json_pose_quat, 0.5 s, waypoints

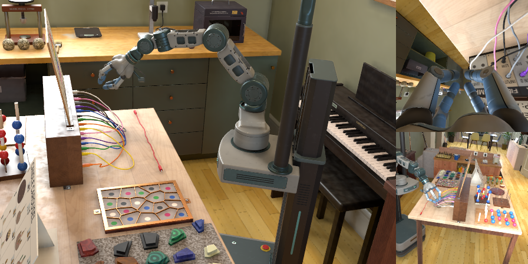R 717 -157 160, 69 4 -72, 47 73 49, 22, tips 0 -20 157, 21 0 158, 0 20 157, -21 0 157. Base. Camera 37 1670 925, 12 -88 -45, -98 -17 7
{"arm": {"position": [0.717, -0.157, 0.160], "rotation": [0.342, 0.334, 0.865, 0.153], "gripper": 0.022, "thumb": [0.000, -0.020, 0.157], "index": [0.021, 0.000, 0.158], "middle": [0.000, 0.020, 0.157], "ring": [-0.021, 0.000, 0.157]}, "base": [0.000, 0.000, 0.000]}

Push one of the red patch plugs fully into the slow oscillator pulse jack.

{"arm": {"position": [0.658, -0.181, 0.142], "rotation": [0.315, 0.573, 0.756, 0.045], "thumb": [0.000, -0.021, 0.157], "ring": [-0.020, 0.000, 0.157]}}
